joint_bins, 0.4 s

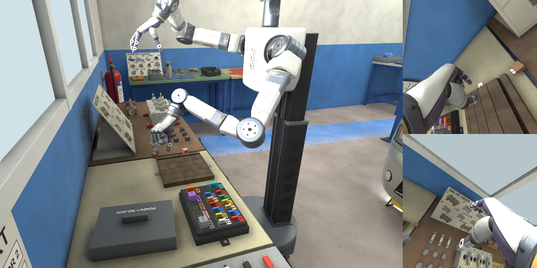R joints 100 24 -69 92 -115 99 -119, 596 -63 1261, 0 0 -100, 100 0 0, 96, tips 15 -12 123, 21 106 124, 4 106 125, -13 107 122, -28 104 102. L joints 32 24 -43 102 0 -97 47, 564 203 893, -6 27 -96, -97 -25 -1, 17, tips 15 -24 124, 15 -70 125, 6 -43 74, -10 -40 66, -21 -39 59. Torso joints 763. Base. Camera 579 1133 1352, -17 -90 -39, -98 19 0

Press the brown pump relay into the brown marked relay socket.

128 128 128 127 128 128 128 255 128 128 128 128 128 128 128 128 128 128 128 128 128 128 128 148 85 108 80 107 118 137 46 128 128 128 128 128 128 128 128 128 128 128 128 128 128 128 127 128 128 128
